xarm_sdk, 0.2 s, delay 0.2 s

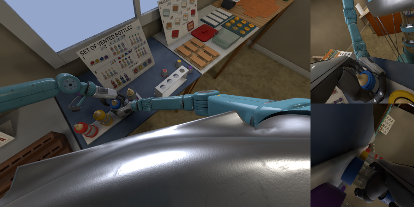R 410 157 63, 75 60 -28, -62 78 0, 14, tips 14 27 122, 21 61 123, 5 51 123. L 382 134 130, 0 1 -100, 1 100 1, 60, tips 15 -9 124, 21 -84 125, 4 -85 125. Base. Camera 95 -15 645, 41 -10 -91, -25 -97 0
right.set_servo_cartesian([409.5, 157.3, 62.6, 180.0, 74.0, -141.6])
right.set_gripper_position(128)
right.move_thumb(13.9, 26.6, 122.1)
right.move_index(21.1, 61.0, 123.2)
right.move_middle(5.0, 51.1, 123.3)
left.set_servo_cartesian([382.0, 134.3, 129.5, 179.4, 0.1, 179.6])
left.set_gripper_position(534)
left.move_thumb(15.1, -9.2, 124.4)
left.move_index(20.8, -84.4, 124.9)
left.move_middle(4.4, -84.7, 125.1)
base.move(0.0, 0.0, 0.0)

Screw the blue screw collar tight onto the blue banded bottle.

right.set_servo_cartesian([409.5, 157.3, 62.4, 180.3, 74.0, -141.3])
right.set_gripper_position(0)
right.move_thumb(16.9, 47.6, 117.1)
right.move_index(20.1, 50.0, 120.2)
right.move_middle(5.0, 47.8, 122.0)
left.set_servo_cartesian([380.7, 131.6, 129.9, 179.5, -0.3, 211.7])
left.set_gripper_position(538)
left.move_thumb(15.3, -9.3, 124.4)
left.move_middle(4.4, -85.4, 124.9)
base.move(0.1, -0.1, 0.0)
